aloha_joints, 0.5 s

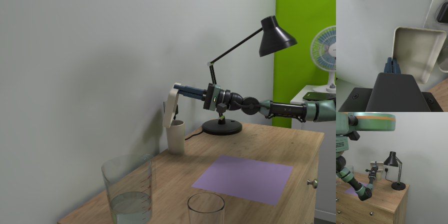R joints 62 31 -84 95 -137 -7 -103, 651 91 239, 88 40 25, 23 10 -97, 2. Torso joints 651. Camera 80 1008 486, 53 -80 -29, -84 -54 -6
[1.082, 0.536, -1.473, 1.664, -2.384, -0.130, -1.800, 0.03, 0.651]

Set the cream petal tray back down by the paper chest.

[0.758, 0.479, -0.962, 1.860, -2.601, 0.643, -1.647, 0.00, 0.651]
